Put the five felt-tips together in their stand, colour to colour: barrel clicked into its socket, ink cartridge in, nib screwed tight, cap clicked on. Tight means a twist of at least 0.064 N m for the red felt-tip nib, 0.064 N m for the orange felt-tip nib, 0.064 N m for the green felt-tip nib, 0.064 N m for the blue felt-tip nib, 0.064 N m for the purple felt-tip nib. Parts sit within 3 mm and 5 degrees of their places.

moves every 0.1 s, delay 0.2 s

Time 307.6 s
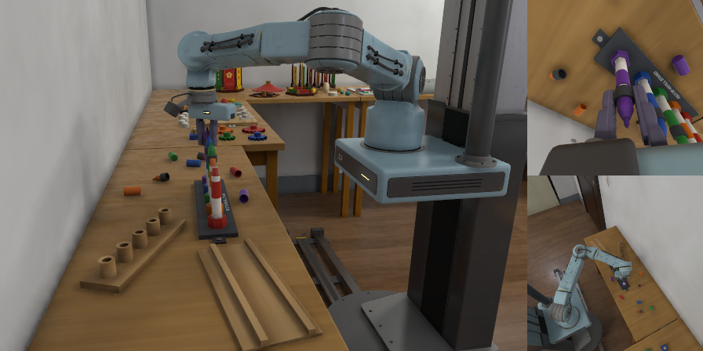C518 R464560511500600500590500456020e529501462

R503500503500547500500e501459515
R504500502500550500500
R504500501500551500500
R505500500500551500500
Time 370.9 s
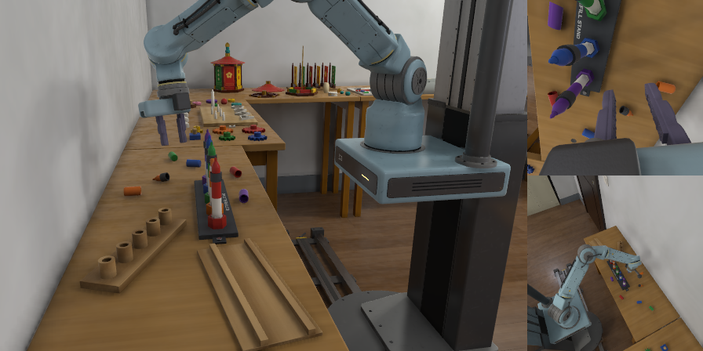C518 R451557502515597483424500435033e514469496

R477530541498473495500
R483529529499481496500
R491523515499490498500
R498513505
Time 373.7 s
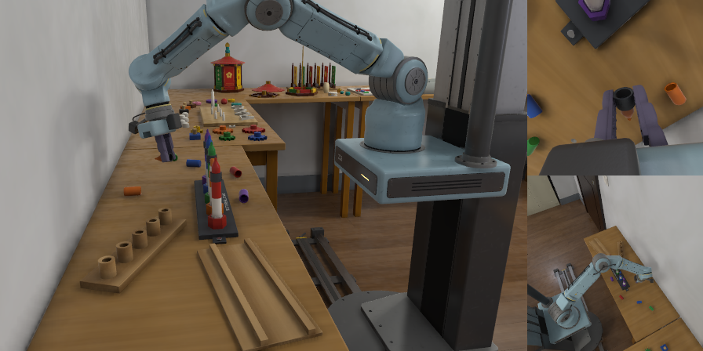C518 R444569516517597481470487405020e500481507

R521463464489507522500
R520466465494509522500e553458490
R518469468501510523500
R517473472507511522500
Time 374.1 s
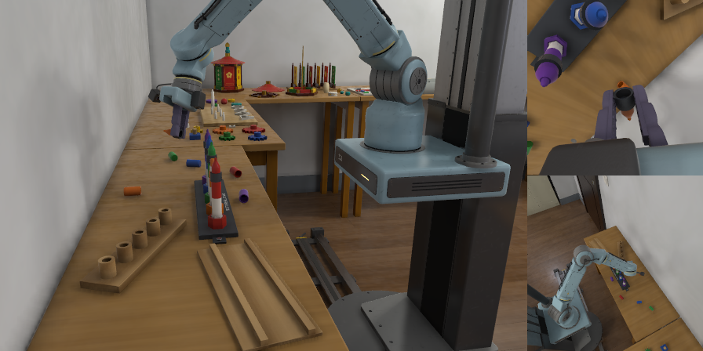C518 R453552500482592465471461412020e521457504

R516477475511511521500
R515480476513511521500
R512484480514509519500
R509488483513507516500e536506471
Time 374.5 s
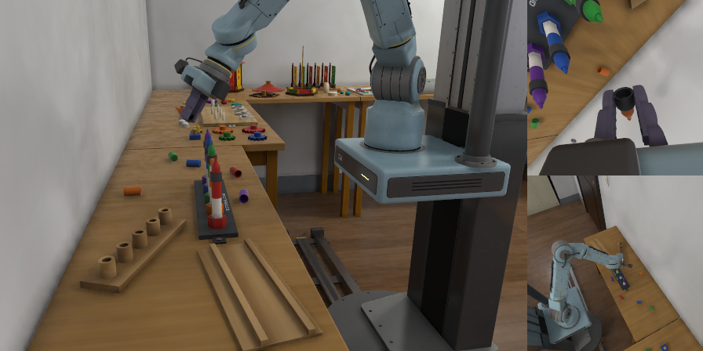C518 R460541488449584481470461413020e545445497

R509491485513506514500e538516461
R510492484513506515500e543527451
R510493483514505516500e544534450
R511495482514505516500e540535457
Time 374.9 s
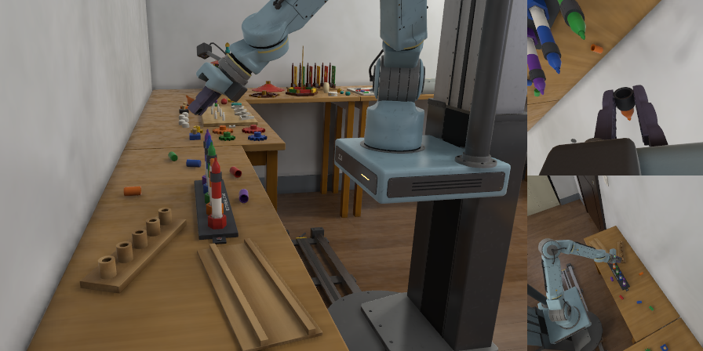C518 R465535481428569505468474409020e567450479

R511500481516505517500e538544457
R513506479518505520500e539557455
R512514481518504521500e533566457
R509522486517502521500e525570463
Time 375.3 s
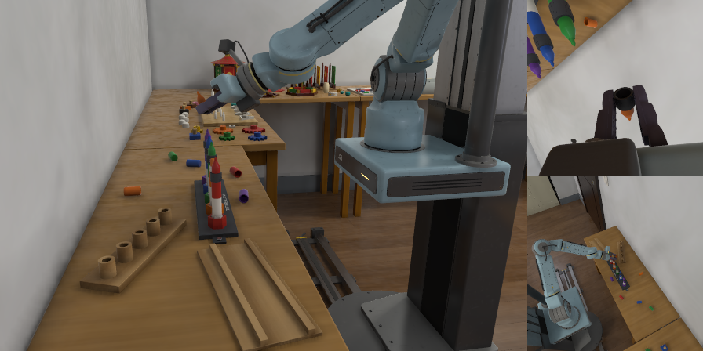C518 R470535472414544525466487407020e584468460

R505529490514501518500
R503533494511501513500
R501530498507501508500
R501523499
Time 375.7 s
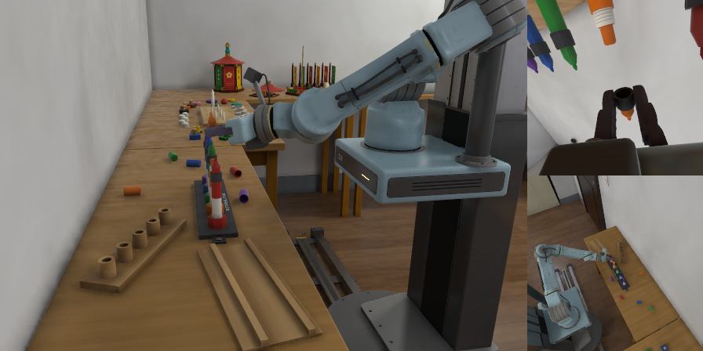C518 R473544468407517534466498406020e591491449

R501513500500500501500
R500505500
hold
hold
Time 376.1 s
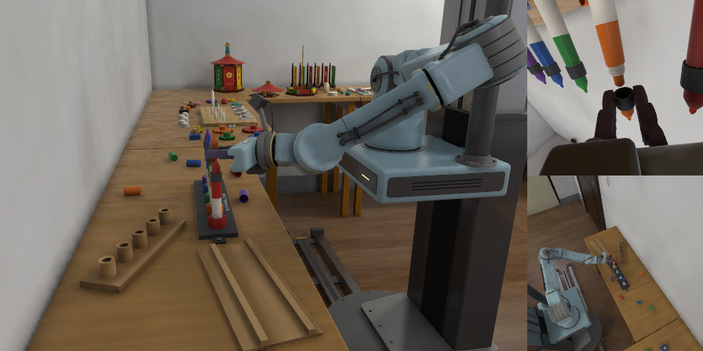C518 R473552467407510535465500406020e591505445

hold
R499500501
R497501503501500501500
R498503503
R499505501500500501500
R500506500
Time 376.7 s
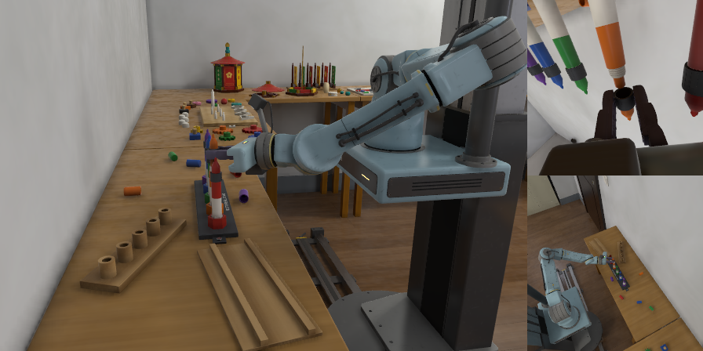C518 R473552468407509535465500406020e591506445

R500506500
R500505500
R500506500
R500506500
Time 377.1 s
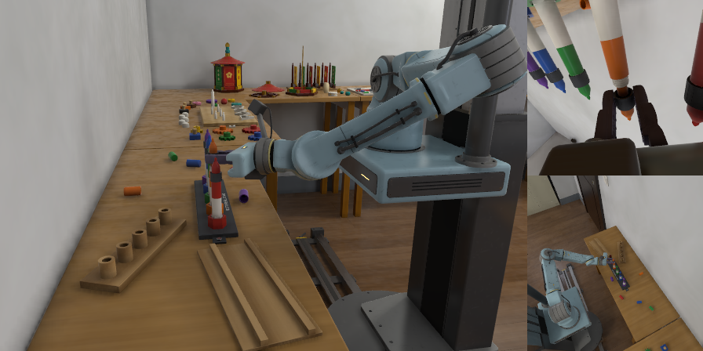C518 R473555468407509535465500406020e591509444

R500506500
R500506500
R500506500
hold
